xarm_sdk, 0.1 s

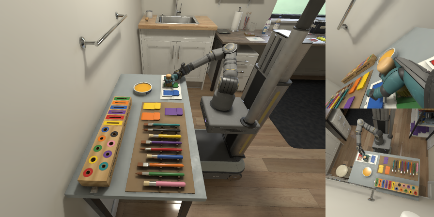R 425 -52 52, 13 99 -7, 98 -13 -14, 6, tips 13 5 105, 15 27 67, 4 21 60. Base. Camera 444 789 577, 1 -75 -66, -100 -2 1
arm.set_servo_cartesian([425.2, -52.3, 51.6, -115.7, -81.0, 18.2])
arm.set_gripper_position(67)
arm.move_thumb(12.7, 5.0, 104.6)
arm.move_index(14.7, 26.7, 66.7)
arm.move_middle(4.3, 21.4, 60.4)
base.move(0.0, 0.0, 0.0)

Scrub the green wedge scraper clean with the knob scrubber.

arm.set_servo_cartesian([425.5, -79.1, 49.7, -114.4, -80.8, 16.7])
arm.set_gripper_position(66)
arm.move_thumb(12.8, 5.3, 104.6)
arm.move_index(14.6, 26.8, 65.6)
arm.move_middle(4.5, 22.1, 59.8)
